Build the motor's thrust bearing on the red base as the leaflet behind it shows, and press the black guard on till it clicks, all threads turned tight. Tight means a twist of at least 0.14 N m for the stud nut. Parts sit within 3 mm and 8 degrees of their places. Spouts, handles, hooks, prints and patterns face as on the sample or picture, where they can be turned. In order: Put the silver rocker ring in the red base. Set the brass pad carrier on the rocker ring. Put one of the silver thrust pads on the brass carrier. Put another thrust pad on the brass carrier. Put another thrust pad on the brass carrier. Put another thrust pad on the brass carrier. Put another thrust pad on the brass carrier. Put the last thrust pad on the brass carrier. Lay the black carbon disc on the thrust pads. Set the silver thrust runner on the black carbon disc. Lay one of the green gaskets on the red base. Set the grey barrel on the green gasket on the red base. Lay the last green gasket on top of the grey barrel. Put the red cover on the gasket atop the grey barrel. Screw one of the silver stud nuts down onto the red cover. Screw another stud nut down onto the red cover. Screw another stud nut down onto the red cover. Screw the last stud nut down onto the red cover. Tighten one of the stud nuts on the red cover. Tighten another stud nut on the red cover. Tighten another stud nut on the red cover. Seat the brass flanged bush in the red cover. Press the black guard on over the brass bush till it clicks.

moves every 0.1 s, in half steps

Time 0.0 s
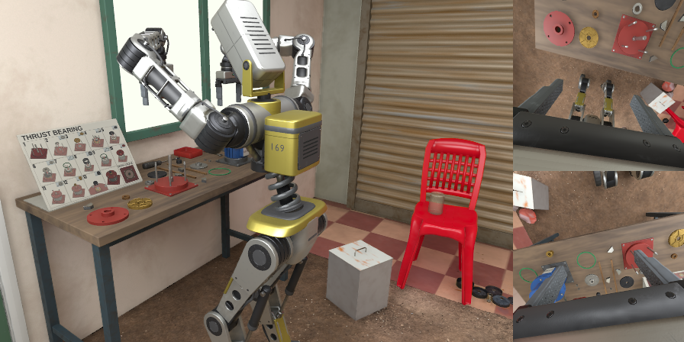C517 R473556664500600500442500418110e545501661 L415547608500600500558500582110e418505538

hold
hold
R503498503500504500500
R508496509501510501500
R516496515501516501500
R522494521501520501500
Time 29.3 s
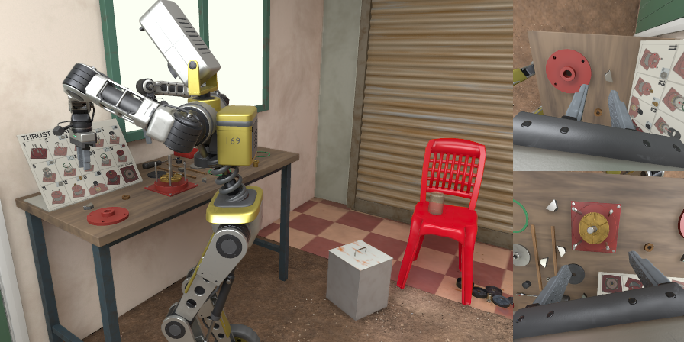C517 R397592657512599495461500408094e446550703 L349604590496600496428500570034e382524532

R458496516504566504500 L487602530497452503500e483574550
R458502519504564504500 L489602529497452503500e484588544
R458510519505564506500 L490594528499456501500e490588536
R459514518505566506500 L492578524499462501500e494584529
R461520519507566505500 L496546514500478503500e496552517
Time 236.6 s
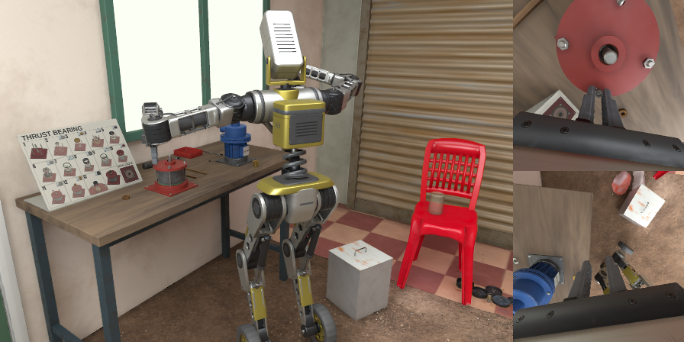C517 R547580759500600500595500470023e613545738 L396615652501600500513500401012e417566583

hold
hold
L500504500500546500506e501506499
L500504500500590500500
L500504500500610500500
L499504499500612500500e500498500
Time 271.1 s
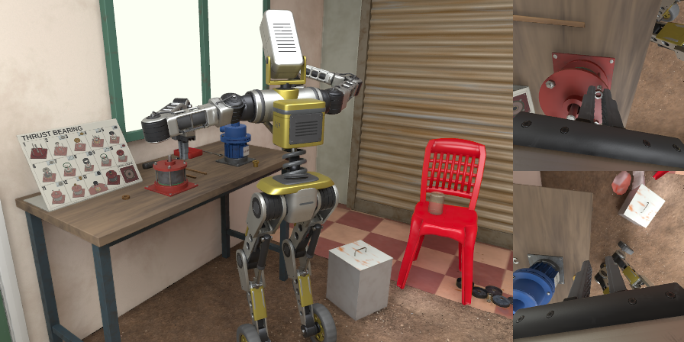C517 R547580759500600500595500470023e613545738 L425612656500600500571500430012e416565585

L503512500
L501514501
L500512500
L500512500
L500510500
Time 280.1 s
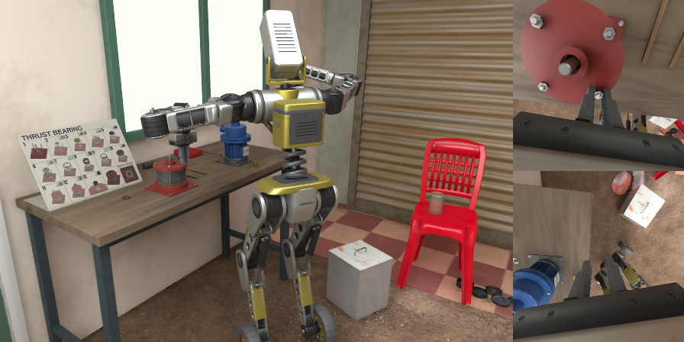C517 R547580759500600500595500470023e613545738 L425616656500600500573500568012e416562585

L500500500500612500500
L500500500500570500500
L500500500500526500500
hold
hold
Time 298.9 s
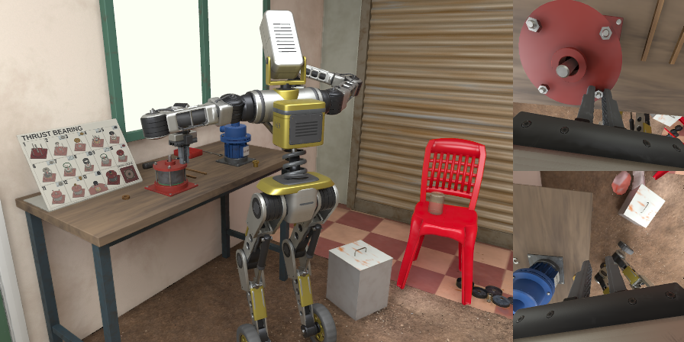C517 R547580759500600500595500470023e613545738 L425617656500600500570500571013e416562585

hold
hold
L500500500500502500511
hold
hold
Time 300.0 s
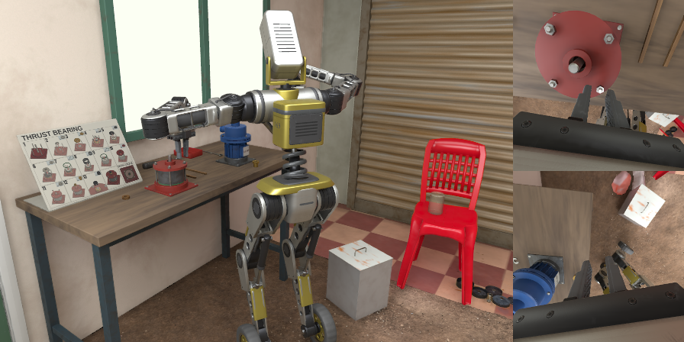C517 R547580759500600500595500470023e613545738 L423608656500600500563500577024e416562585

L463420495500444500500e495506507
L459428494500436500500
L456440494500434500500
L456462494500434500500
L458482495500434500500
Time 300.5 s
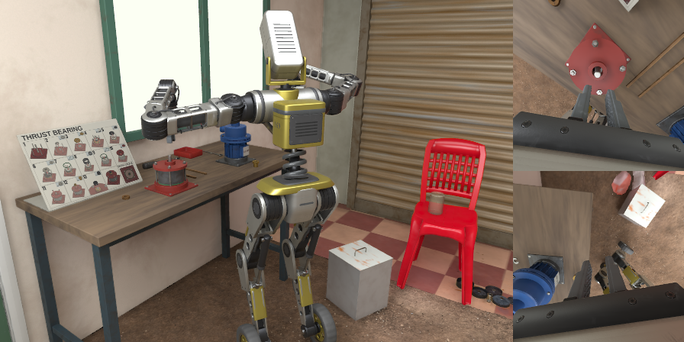C517 R547580759500600500595500470023e613545738 L412593654500600501510499600024e415562586

L459506494500434500500
L456526494500436500500
L456548494500436500500
L458562492500436500500
L461566492499440501500
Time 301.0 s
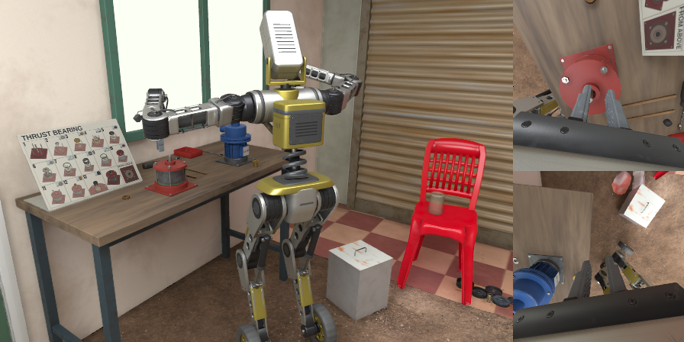C517 R547580759500600500595500470023e613545738 L401604653501600500452500588024e416562584

L465560494499446501500
L476550497500462500500
L486538499501478501500
L494530500
L499528499500498500500
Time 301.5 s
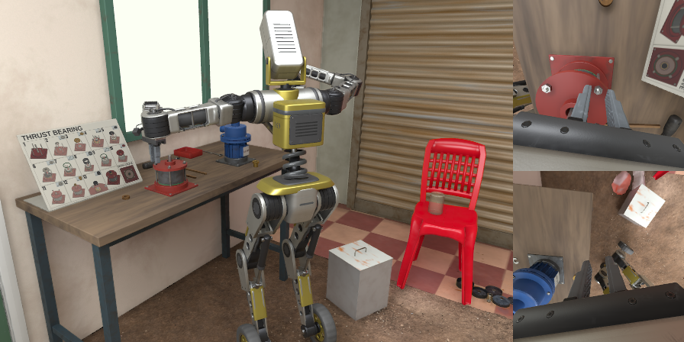C517 R547580759500600500595500470023e613545738 L396615652500600500432500573024e417561583

L500518500
hold
hold
hold
L500500500500500500476
hold
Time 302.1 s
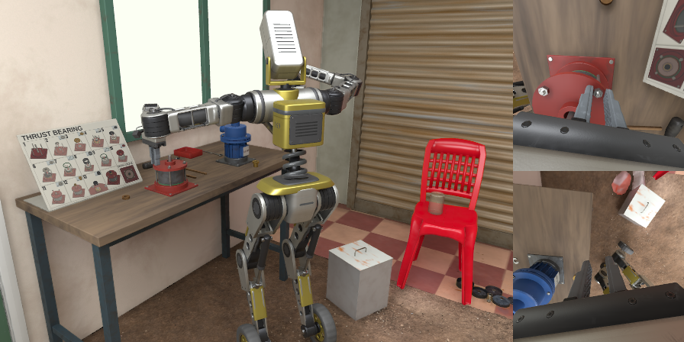C517 R547580759500600500595500470023e613545738 L396617652500600500432500573012e417561583

hold
hold
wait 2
L500500500500540500500e501506499
L500500500500578500500
L499500501500596500500
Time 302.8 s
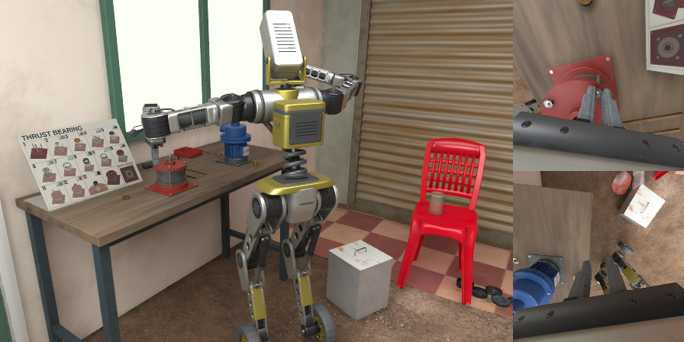C517 R547580759500600500595500470023e613545738 L396617652500600500461500592012e417562583

L499500501501594501500e500498500
L499500501501586501500
L499500501500576500500
L499500501500572500500e500502500
L500500503500566500500
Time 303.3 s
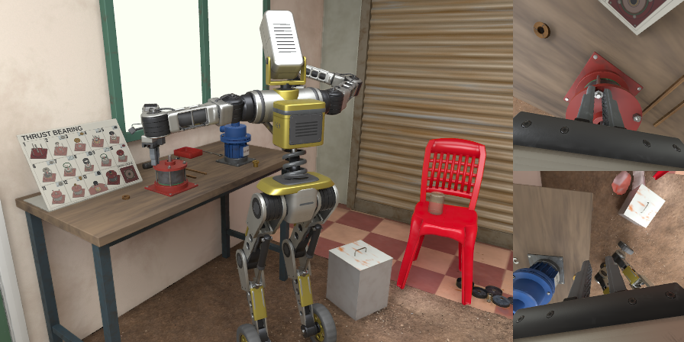C517 R547580759500600500595500470023e613545738 L396617652500600500530500595013e417561583

L501500501500544500500
hold
hold
hold
L501500501503502500510
hold
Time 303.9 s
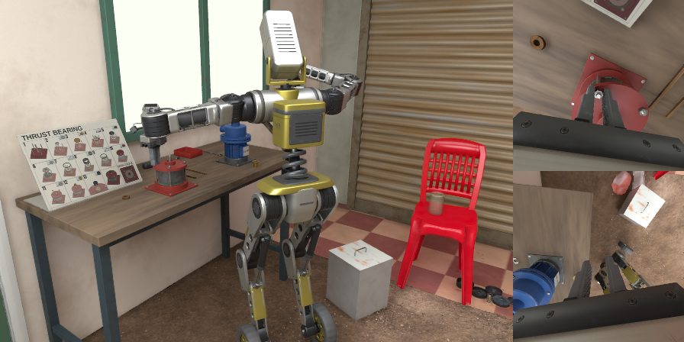C517 R547580759500600500595500470023e613545738 L396617652500600500543500591019e417561583

L500500500500500500500
hold
L500500500
hold
hold
L503468503500488500500
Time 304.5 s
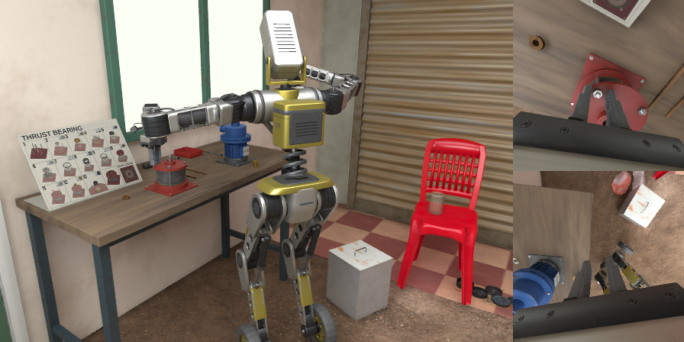C517 R547580759500600500595500470023e613545738 L396616652500600500542500591023e417561583

L507436510500474500500
L513420518500456500500
L516420521500442500500
L517430522500436500500
L517442525499434499500
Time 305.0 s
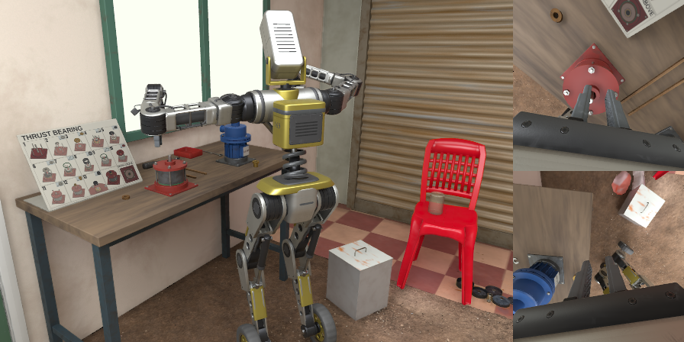C517 R547580759500600500595500470023e613545738 L400596657500600500496500600023e414559587

L517462525499434499500
L517482525500434500500
L519506524500434500500
L519526524500434500500
L519548524500434500500
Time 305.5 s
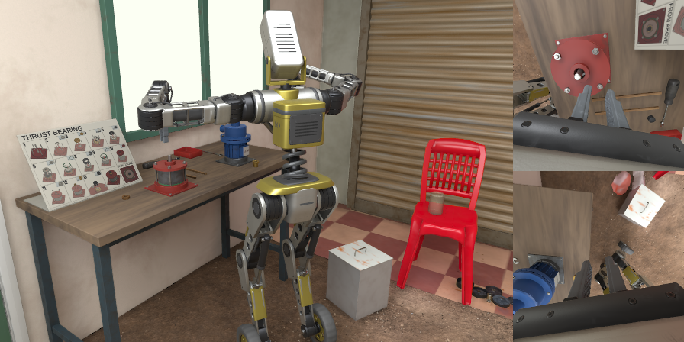C517 R547580759500600500595500470023e613545738 L405596663500600500440500580023e410556593

L519562524500434500500
L516566521501436499500
L515562519501444499500
L511550515500460500500
L505538509501478501500
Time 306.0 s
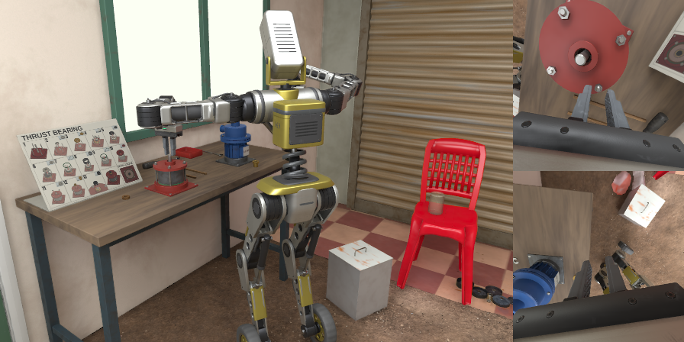C517 R547580759500600500595500470023e613545738 L408612668500600499410501544023e409555596

L503532503501490501500
L500528500
L500518500
hold
hold
hold
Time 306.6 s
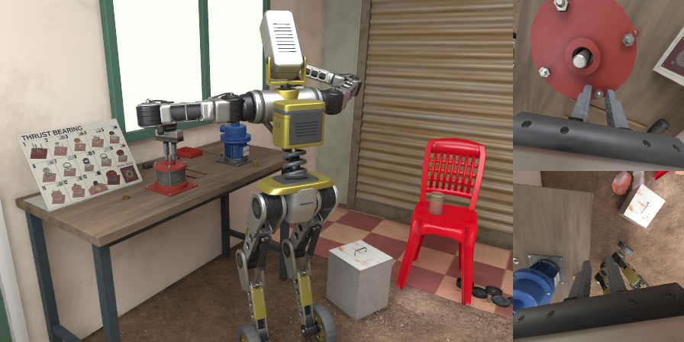C517 R547580759500600500595500470023e613545738 L409617668500600500409500541023e409556597

L500498500500500500476
hold
L500500500
hold
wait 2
L500500500499540499500
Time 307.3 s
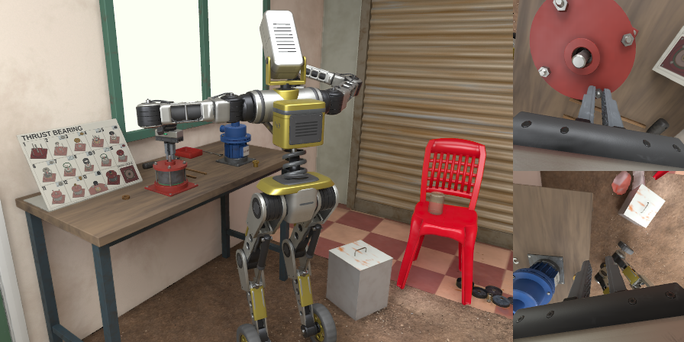C517 R547580759500600500595500470023e613545738 L408616669500600500410500544012e409556597

L500500500499580499500
L500500500500596500500
L500500500500596500500
L500500500500586500500
L500500500500574500500
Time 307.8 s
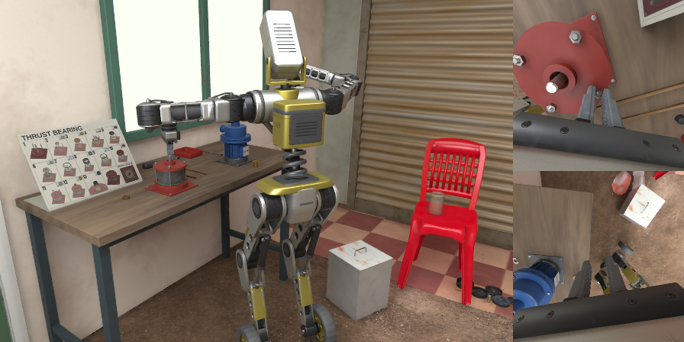C517 R547580759500600500595500470023e613545738 L408616669500600500464500593012e409555597

L500500500500570500500
L501500499500566500500
L501500499500544500500
hold
L500500500
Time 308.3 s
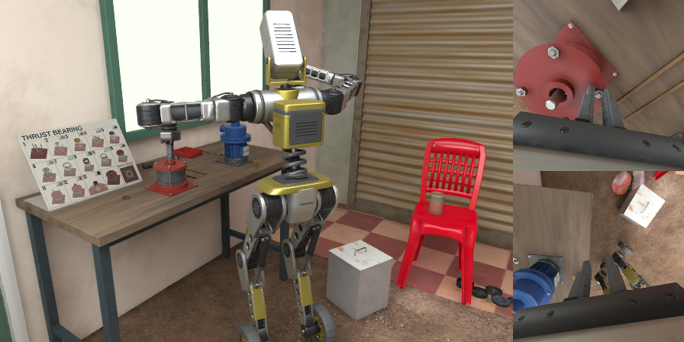C517 R547580759500600500595500470023e613545738 L408616669500600500505500600013e409555597

hold
L500500500500502500511
hold
hold
hold
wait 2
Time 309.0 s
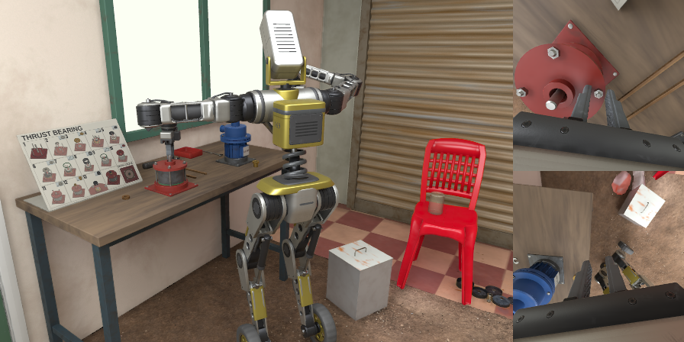C517 R547580759500600500595500470023e613545738 L408616668500600500506500600024e409555597

L500468494500496500500
L502436485500488500500
L505420466500470500500
L508426449499454499500e523512460
L510454437499442499500e532520446
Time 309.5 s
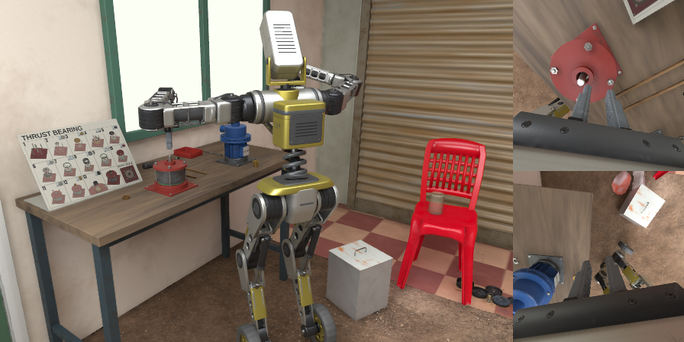C517 R547580759500600500595500470023e613545738 L410600660500600500481500598024e412556590

L511488431499436499500e540522437
L509514427500432500500e552520432
L509528427497434500500
L510540434499440499500
L508548447500450500500
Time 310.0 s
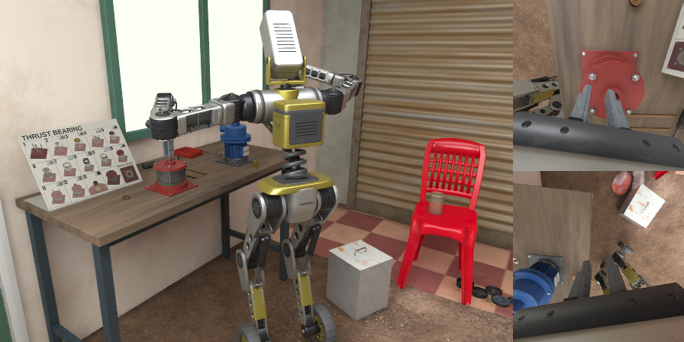C517 R547580759500600500595500470023e613545738 L412606642501600500430500571024e425561573

L506548468500470500500
L501542489
L499536499e503502497
L499530501e500506500
L500518500
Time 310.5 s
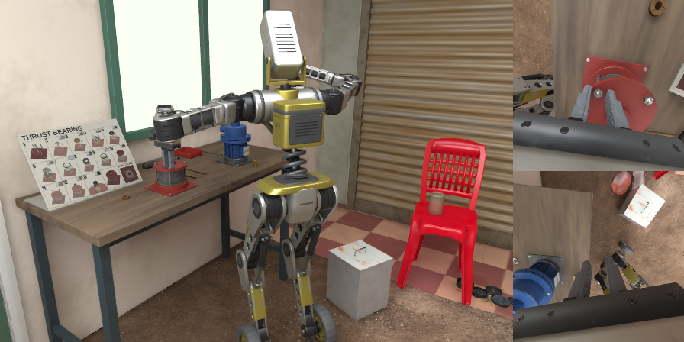C517 R547580759500600500595500470023e613545738 L413616639501600500424501565024e430561569

hold
hold
hold
L500500500499500501476
hold
L500500500500500500500
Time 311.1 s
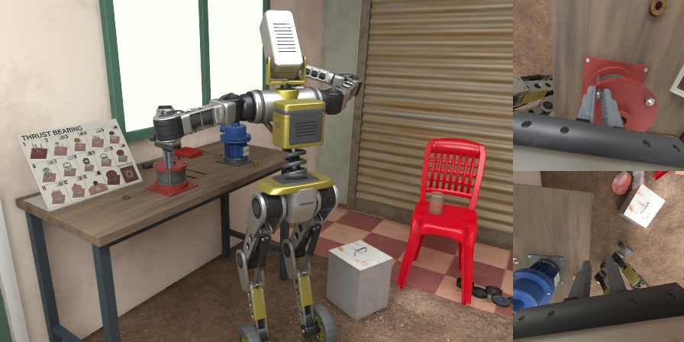C517 R547580759500600500595500470023e613545738 L413617639500600500424500565012e430561569

hold
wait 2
L499500501500536500500
L499500501500574500500
L500500500500590500500e500498500
L500500500500592500500
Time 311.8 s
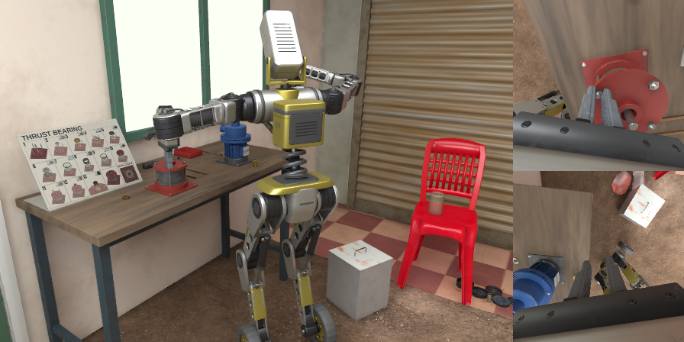C517 R547580759500600500595500470023e613545738 L413617639500600500457500591012e430560569

L500500500500592500500e500500500
L500500500500592500500
L500500500500592500500
L500500500500590500500e500496500
L500500500499582499500
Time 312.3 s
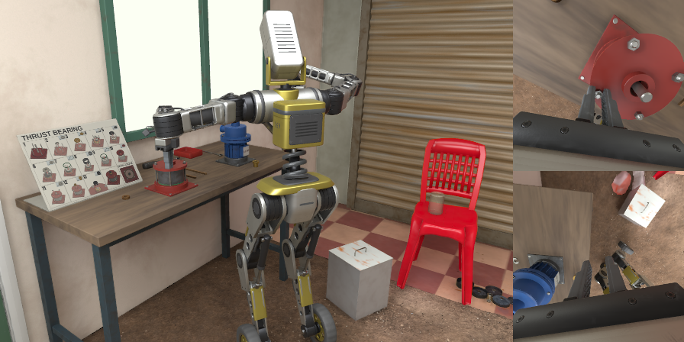C517 R547580759500600500595500470023e613545738 L413617639500600500538500592012e430559569

L500500500499574499500e499502499
L500500500500570500500
L500500500500566500500
L501500499500544500500
hold
